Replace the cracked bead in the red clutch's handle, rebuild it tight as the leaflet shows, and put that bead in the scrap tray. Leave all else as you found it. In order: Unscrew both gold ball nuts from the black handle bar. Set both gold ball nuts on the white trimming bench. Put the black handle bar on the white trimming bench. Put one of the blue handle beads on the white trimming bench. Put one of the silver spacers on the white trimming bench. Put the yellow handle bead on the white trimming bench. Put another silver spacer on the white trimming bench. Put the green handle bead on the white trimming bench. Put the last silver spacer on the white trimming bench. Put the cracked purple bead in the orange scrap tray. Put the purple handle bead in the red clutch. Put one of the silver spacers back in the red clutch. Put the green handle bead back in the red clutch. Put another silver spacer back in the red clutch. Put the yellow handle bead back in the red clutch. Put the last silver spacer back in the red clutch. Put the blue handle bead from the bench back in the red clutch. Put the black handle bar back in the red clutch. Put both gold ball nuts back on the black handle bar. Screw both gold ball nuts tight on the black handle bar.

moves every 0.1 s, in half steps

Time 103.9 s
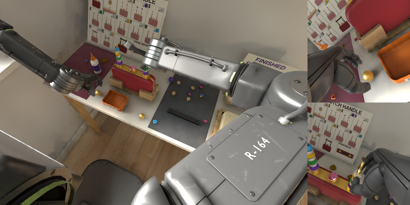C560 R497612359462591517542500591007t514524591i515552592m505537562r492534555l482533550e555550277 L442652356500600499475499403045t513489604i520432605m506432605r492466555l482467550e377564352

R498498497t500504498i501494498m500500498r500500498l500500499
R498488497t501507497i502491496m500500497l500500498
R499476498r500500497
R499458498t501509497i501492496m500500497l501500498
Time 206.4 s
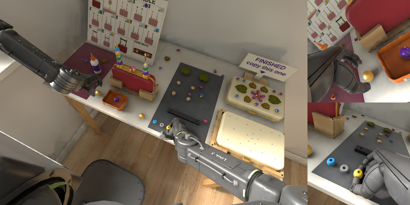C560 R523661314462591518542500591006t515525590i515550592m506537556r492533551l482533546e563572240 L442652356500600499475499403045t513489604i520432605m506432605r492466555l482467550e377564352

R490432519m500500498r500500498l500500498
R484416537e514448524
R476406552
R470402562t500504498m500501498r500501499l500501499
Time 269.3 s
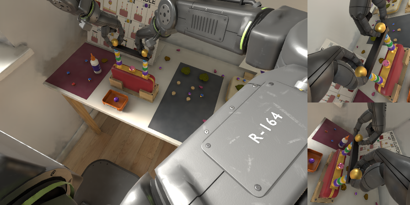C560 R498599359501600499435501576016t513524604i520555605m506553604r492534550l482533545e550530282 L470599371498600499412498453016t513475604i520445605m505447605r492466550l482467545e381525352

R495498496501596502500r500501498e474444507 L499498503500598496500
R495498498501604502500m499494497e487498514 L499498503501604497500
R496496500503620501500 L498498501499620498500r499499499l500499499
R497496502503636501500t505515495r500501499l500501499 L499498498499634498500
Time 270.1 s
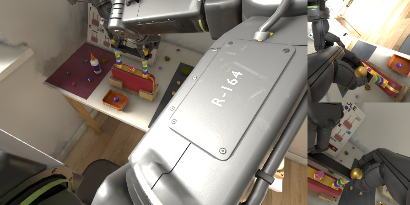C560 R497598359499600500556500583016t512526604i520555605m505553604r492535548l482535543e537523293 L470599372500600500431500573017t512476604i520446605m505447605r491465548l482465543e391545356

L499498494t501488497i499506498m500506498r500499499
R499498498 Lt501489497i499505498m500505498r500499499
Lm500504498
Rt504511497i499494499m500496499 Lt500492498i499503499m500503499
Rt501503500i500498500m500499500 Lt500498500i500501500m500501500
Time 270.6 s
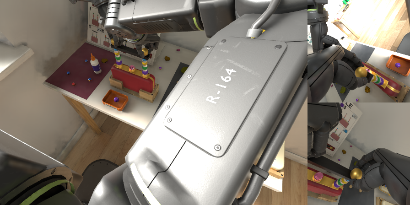C560 R497598358500600500559500581016t512525604i520555605m504553604r492536547l482535543e536523294 L470598372501600500434500575018t512477604i520446605m505447605r492464547l482465542e392545356

R499498498500488500500t500499500i500501500m500501500 L499498498501488502500t500501500i500499500m500499500r500501500
R500500500498446501500t500499500i500502500m500501500e530500476 L499500498501446502500t500501500i500499500m500499500
R499500498498402501500t500499500i500502500m500502500 L499500498501400502500t500502500i500498500m500498500
R501500497500374500500t500498500i500503500m500502500e560502444 L496498497500372500500t500502500i500498500m500498500e419448486
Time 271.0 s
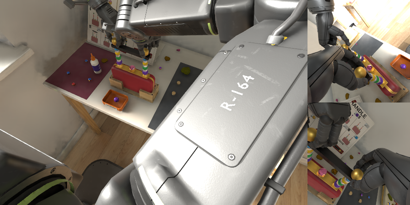C560 R497599359500600499527501596021t511523604i520558606m504556605r492536547l482535543e540523290 L470599372498600501412498547022t512479605i520444605m505444605r492465547l482465542e386543356

R499498494500366500500t500494500i500505500m500506500r500500501l500500501 L497498495501366497500t500506500i500494500m500493500r500500501l500500501
R503498496501374502500t501494500i500504500m501507500r500499503l500499503 L497498495500374496500t501504500i500493500m500492500r500501503l500501503
R503496501503386501500m501505500l501497504 L500496496500386496500i500494500m500493499r500501506l501502505
R505496504504394503500m501501500r500498505l500499503 L500498496501394497500m500497500l500501503e517432489
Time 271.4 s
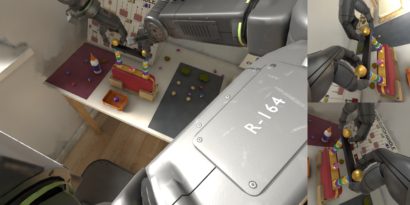C560 R497599358501600498456502590032t512517604i520562606m505562605r492535550l482533546e547524283 L469599371499600500403499475034t513483605i520437605m505436605r492466551l482466546e379529353

R502496503504392503500r500500503l500500503 L502498495501392497500m500501500l501502503
R503498501500384504500r500500503l500500503 L503496496502386499500i500501500r500500502l501501502
R501500497499374503500r500500503 L503496498503374498500i499502500r500500502l501501502e559498508
R499500498499364503500r500500502 L503496501503364498500
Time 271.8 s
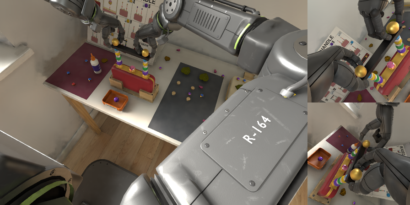C560 R498599359502600500409502541032t512517604i520562606m506561605r492534554l482533549e550539284 L470599371499600499441498419033t513483605i520437605m505438605r492466554l483468549e384525353

R496498497500386504500l500500501 L502496499503386498500i500501500r500500502l500500501e585496505
R494496497498430505500r500500501 L501496497504432500500
L498496497503472501500
L498498497
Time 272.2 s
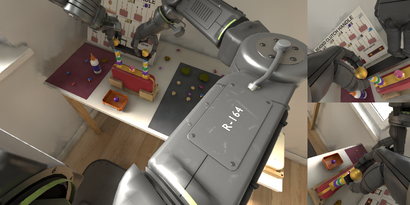C560 R497598359500600500400500501032t512517604i520562606m506561605r492534555l482533550e544546291 L470598371500600500478500403033t513483605i520438605m505438605r492466556l482468550e394524353

L498498497
hold
hold
hold
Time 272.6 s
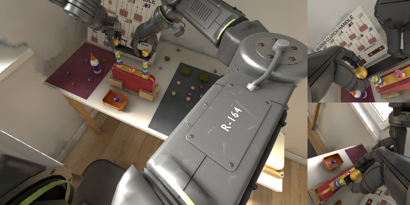C560 R497598359500600500400500501032t512517604i520562606m506561605r492534555l482533550e543546292 L470598371500600500478500402033t513483605i520438605m505438605r492466556l482468550e395524353

R501500497
R501500497
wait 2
Rt500501500i500499500
Rt500505500i500494500m500496501 Lt500495500i500505500m500505500
R498498497502502499500
Rt500505500i500494500m500495500 L499498498500502500500t500495500i500505500m500505500
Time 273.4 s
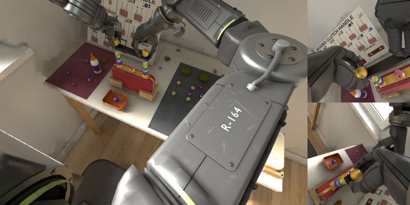C560 R498599359500600500400500501025t512520604i520557606m506559606r492534555l482533550e544546292 L470598371500600500478500402026t513480605i520442605m505441605r492466556l482468550e395524353

Rt500504500i500496500m500495500 Lt500496500i500505500m500505500
R499498498500502500500t500501499i500498499m500498499 L499498498500504500500t500499500i500501500m500501500
R499498498500504500500t501506499i499496499m500497499r500500499l501500499 Lt500493498i499503499m500503499r500500499
Rt501510497i499494498m500496498r500500497l501500498 L499500498500504500500t501486496i499506498m500505498r500500497l500500498
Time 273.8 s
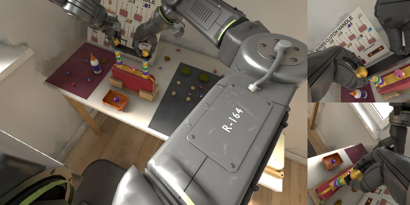C560 R497599359500600500400500503020t512523604i520555605m505555605r492534555l482533550e544546291 L470598371500600500476500403020t513477604i520444605m505445605r492466556l482468550e394524353

R501498497500512500500 L498500497500510500500t501483495i499508498m499507497l501500498
R501498497500550500500t501511497m499496498l501500498 L498498497500550500500
R498498497500594500500t501510497r499500498l500500498e543462453 L498498497500594500500i499510497m500507497r500500498l501500498e434504496
R498498497500620500500t502511497i499493498m500495498r499500498l500500498 L496498497500620500500r500500498
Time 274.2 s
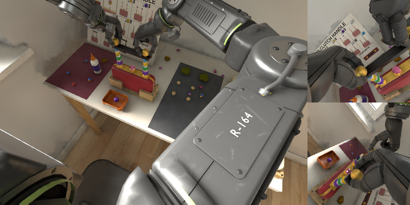C560 R498599359501600499404501528017t512524604i520555605m505554604r492534552l483533547e548544287 L470599371499600499453499412016t513474604i520444605m505446604r492466553l483468547e389525353

R497496495503626501500t502512497i499492498m500495499r500500498l500500498e520402462 L495500496500626500500r500500498l500500498
R498496497504616503500t502514496i498491497m500494498r500500498l500500498e489380483 L496500497499618498500r500500498l500500498
R498496497502606503500t502516495i498490497r500500498e468384500 L498498501500608496500e470524500
R498498497502598503500r500500498l500501498e466426509 L499498503500598496500r500500498l500499498
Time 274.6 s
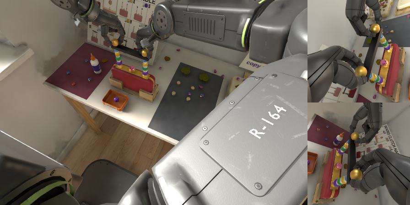C560 R498599359502600500439501579016t513524604i520554605m505552604r492534550l482533545e548526282 L470599371498600500410498457016t512474604i520444605m506446604r492467550l483467545e380525352

R496498497501602502500r500501498 L498498501501602497500
R497498499501616502500 L500498500499616498500
R498496501503632501500e455498546 L499498498499632498500m499507498r500499499l500499499
R498498501502642499500 L499498498496642497500
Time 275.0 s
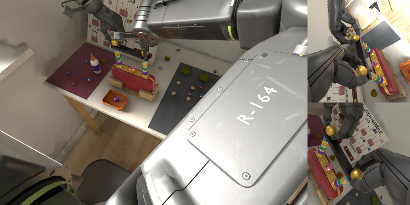C560 R497599358499600498508502600016t512525604i521554605m505553604r492535548l482534543e543521286 L470599372498600501404498528016t513474604i520444605m506446604r492466549l482466543e381539355

R498496501503624498500e429500562 L498498497495624496500
R497498499501580497500 L500498496495580496500
R498498497501536497500 Lr499499499l500499500
R498498497
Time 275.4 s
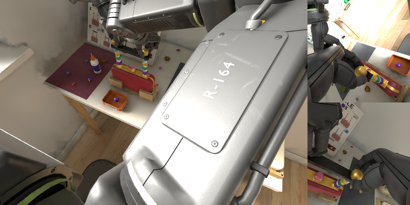C560 R497599359500600500558500582016t511524604i521553605m505553604r492535548l482534543e535521294 L470599372501600500432501574016t512474604i520444605m505446605r492466548l482466543e391545356

hold
L498498497501500502500
hold
Rt503513496i498493498m500496498r500501499 L498498497t502488496i499508498m500506498r500499500
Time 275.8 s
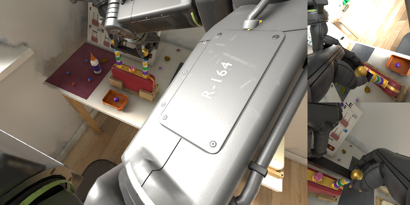C560 R497599359500600500559500581016t511524604i521553605m505553604r492535548l482534543e534521294 L470599372500600500434500575016t512475604i520445605m505446605r491465547l482465543e392545356

Rt501505499i499497500m500498500 L498498497500498500500t501495499i499503499m500502499
R499498498500494500500t500499500i500501500m500501500r500499500 L498498497500492500500t500501500i500499500m500499500r500501500
R499498498500456500500t500499500m500501500r500499501 L498498497501454502500t500501500r500501500e466484496
R499500498500408500500t500499500i500502500m500502500 L498500497501408502500t500502500i500498500m500498500
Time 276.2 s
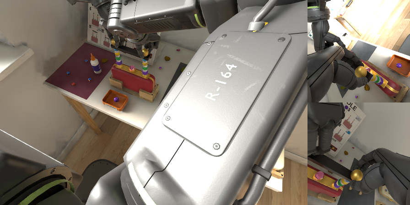C560 R497599359500600499548500588020t511522604i520555605m505554605r492534548l482534543e536521293 L470599372499600500424499565020t512477604i520443605m505444605r491465548l482465543e390545356

R500498496500376500500t500498500i500502500m500502500e565504444 L498500497501376502500t500502500i500498500m500498500e420450487
R501498493500366500500t500495500i500506500m500505500l500500501 L498496497501364497500t500505500i500495500m500495500r500500501l500500501
R503498494501374502500t501495500m500506500r500500502l500499503 L500496496500372496500t500505500i500494500m500495500r500501503l500502502
R503498501502386503500i500504500m500506500r500499505l500499502e533522473 L500496496500386496500t501504500i500494500l500501502
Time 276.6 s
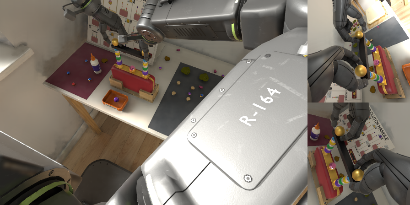C560 R497599358501600498474502597030t512518604i520560605m505560605r492534549l482533545e545521284 L469599372498600501400498494030t512481604i520438605m505438605r492466549l482466544e379534354

R503496505502396503500m500503500l500499504 L501498493500396496500t501503500m500499500r500501505l501501504e506446490
R505496504502394503500 L501498493501396497500i500501500r500500504
R502498499501388502500r500500502l501500503 L502498495501388497500l500500503
R501500497502378503500r500500502 L503496498503378498500i499503500r500500502
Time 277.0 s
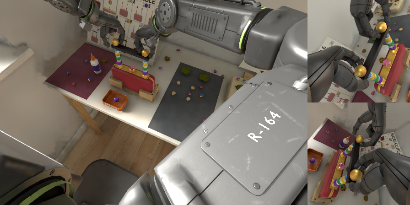C560 R498599359502600499422502562032t512517604i520561605m505562605r492534554l482533549e550533283 L469599371499600499423498436033t513483604i520437605m505438605r492466554l482466548e380527353

R499500498500366504500 L504496500503366498500r500500502l500500501e579498511
R498498497500376504500r500500501l500500501 L503496498503378498500l500500501
R495498496500416504500 L501496497504418500500
L500498496503460501500
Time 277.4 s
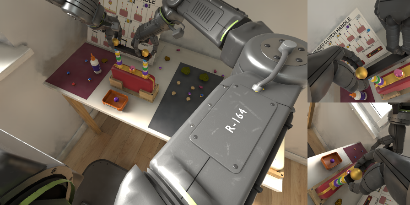C560 R498599359500600500400500503033t512516604i520561605m505562605r492534555l482533550e545546290 L470599371500600500476500403032t513483604i519439605m505438605r492466555l482466549e392527354

hold
hold
R499498498
hold
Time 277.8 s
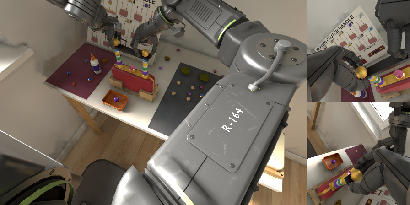C560 R497599359500600500400500501033t512516604i520561605m505562605r492534555l482533550e544546291 L470598371500600500478500402032t513483604i519439605m505438605r492466555l482466549e394527354

Rt500501500i499498500 Lt500499500m500501500l501501501
Rt500504500i499495500m501496500 Lt500496500i500504500m500505500
Ri500495500 L498498497500502500500
R498498497500502500500t500504500i500495500m500496500 L498498497500504500500t500496500i501504500m500505500
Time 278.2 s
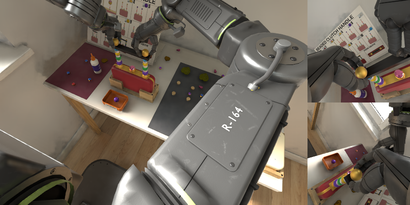C560 R498599359500600500400500501026t512519604i520557605m506560605r492534555l482533550e544546291 L470599371500600500478500402026t513481604i519441605m505442605r492466556l482467550e394527354

Rt500503500i500496500m500496500 Lt500496500i500504500m500504500
R499498498500504500500t500503501m500496501 Li500504500
Rt500503501i500499500m500496501 L499498498500502500500t500497500
R501498497500504500500t500501500i500498500m499500500 L499498498500504500500t500496499i500502499m500502499
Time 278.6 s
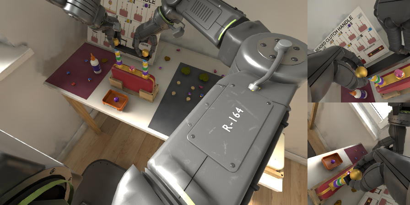C560 R497598359500600500400500503020t512522605i520555606m505555606r492534555l482533550e544546291 L470598371500600500476500403020t513477604i520444605m505445605r492466556l482467550e393527354

R501498497500506500500t501505498i499495498m500499498l500500499 L499498498500506500500t501490497i499504499m500505498r500500498l500500498
R501500497499542498500t501508497i499493498m500497498r500500497l500500498e521484479 L499500498500542500500t501484495i499508498m500508497e471500498
R501500497499586498500l501500498 L499500498500586500500i499508498r500500497l501500498
R500498496502616499500t501510497i499493498m500496499l501500498e543438449 L498498497500618500500t501485495i499510497m500509497l501500498
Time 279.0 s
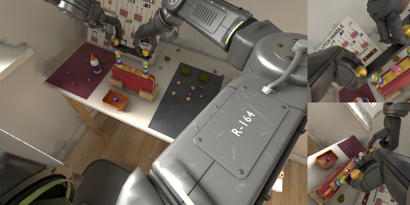C560 R498599359501600499406502533018t512524604i520554605m505555604r492534553l482533548e547544288 L470599371499600500448499414017t513475604i520445605m505446605r492466553l483467548e389527354

R497496495503624501500t502512497i499492498m500495499r500500498l501500498 L495498496500626500500r500500498
R498496497504620503500t502513496i498491497m500495498r500500498l500500498 L496498497499620498500r500500498l500500498
R498496497502610503500t502515495i498490497r500500498l500500498 L498498501501610497500r500500498l500500498
R497498495502600503500t502516495i498489497m499494498r500500498l500500498e471424505 L498498501500600496500
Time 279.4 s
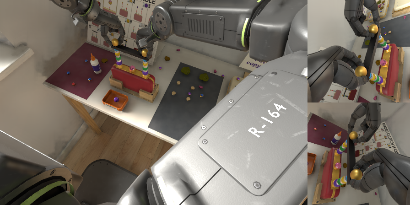C560 R498599359501600499449501586016t512524604i520554605m505553604r492533550l482533546e549527282 L470599371498600500405498468016t514475604i520445605m505446605r492467551l482467546e379527352

R497498495501600502500r500500498e483474510 L500498500501602497500t500486496r500500498l500500498
R497498499501614502500 L500498500499614498500
R498496501503628501500 L500498500499628498500
R499496503502638499500t504515496r499501499l500501499e442502560 L499498498496638497500r500499498l500499499
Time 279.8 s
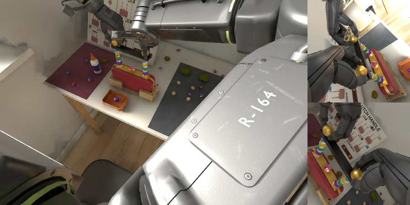C560 R497599358499600499514501599016t511525604i521553605m504553604r492533549l482533544e545524285 L470599372498600502406498534016t514475604i520444605m505447605r492467549l482467544e380539355

R497496502503630498500e426490564 L498498497496630497500
R497496499501590497500t504514496m501496498 L497498495496590497500
Rt503513496i498492497m501497499r500501499l500501499
Rt504512497i498493498m500498499 Lt500487496i498509498m500508497r500499499l500499499
